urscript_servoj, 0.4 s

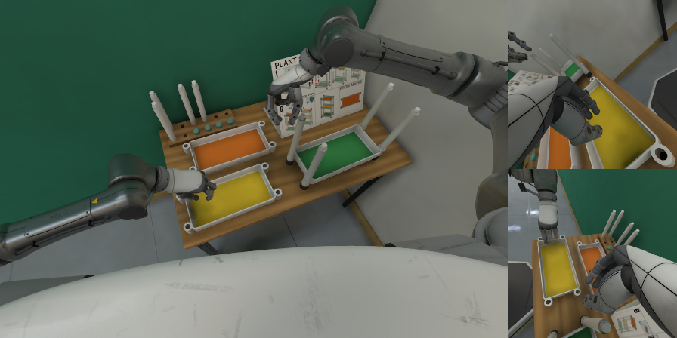R joints 55 57 -53 122 89 -72 13, 516 -131 290, -34 -9 -94, 42 88 -23, 20, tips 16 32 134, 25 69 135, 6 69 135, -11 43 71. L joints 17 58 -57 136 49 -48 -15, 379 131 122, 6 -8 -99, -12 99 -9, 20, tips 16 -33 134, 26 -69 135, 7 -69 136, -11 -44 72. Torso joints 690. Base. Head -6 61. Camera 120 -5 751, 48 -5 -88, -10 -100 0
servoj([0.9633, 0.9926, -0.9310, 2.1215, 1.5467, -1.2488, 0.2183]) # right
rq_move(205) # right
set_thumb([0.016, 0.032, 0.134]) # right
set_index([0.025, 0.069, 0.135]) # right
set_middle([0.006, 0.069, 0.135]) # right
set_ring([-0.011, 0.043, 0.071]) # right
servoj([0.2892, 1.0076, -0.9884, 2.3808, 0.8621, -0.8348, -0.2564]) # left
rq_move(207) # left
set_thumb([0.016, -0.033, 0.134]) # left
set_index([0.026, -0.069, 0.135]) # left
set_middle([0.007, -0.069, 0.136]) # left
set_ring([-0.011, -0.044, 0.072]) # left
set_torso([0.690])
set_base([0.000, 0.000, 0.0000])
set_head([-0.0988, 1.0695])

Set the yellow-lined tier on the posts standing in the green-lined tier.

servoj([0.7570, 0.9206, -1.0600, 2.3428, 0.9539, -1.1916, 0.7016]) # right
set_thumb([0.016, 0.033, 0.134]) # right
set_index([0.025, 0.069, 0.136]) # right
servoj([0.1516, 1.1071, -0.9476, 2.2914, 0.8890, -0.6708, -0.2793]) # left
set_thumb([0.015, -0.033, 0.134]) # left
set_index([0.026, -0.069, 0.136]) # left
set_middle([0.007, -0.068, 0.135]) # left
set_base([0.000, 0.000, 0.0003])
